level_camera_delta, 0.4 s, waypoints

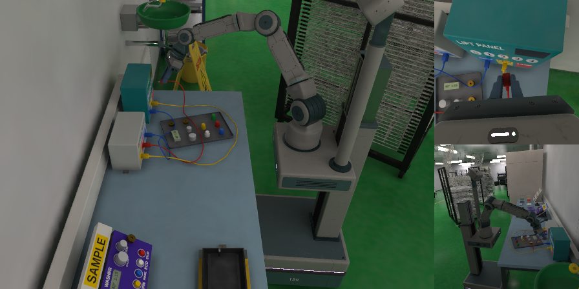R -215 896 1563, -47 87 -14, -27 1 96, 16. Base. Camera 1052, 2 63 78, 100 -3 0

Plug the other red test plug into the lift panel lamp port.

R488589543501528500484 B500500500
